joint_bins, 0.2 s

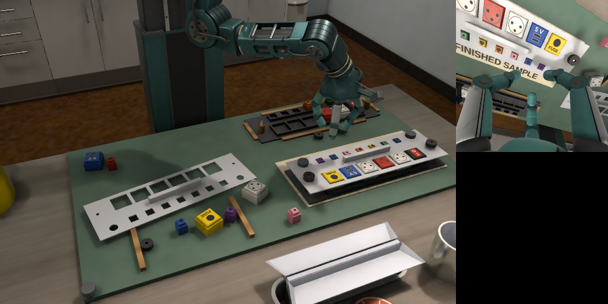R joints -39 -2 103 28 -71 135, 309 253 896, -1 1 -100, -14 -99 0, 46, tips 0 -31 152, 27 16 153, -27 16 152. Torso joints 821. Base. Camera 984 -298 1457, -74 30 -61, 38 93 -1

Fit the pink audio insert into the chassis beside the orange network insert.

164 127 129 137 118 109 79 128 128 128 128 128 128 128 128 128 128 128 128 128
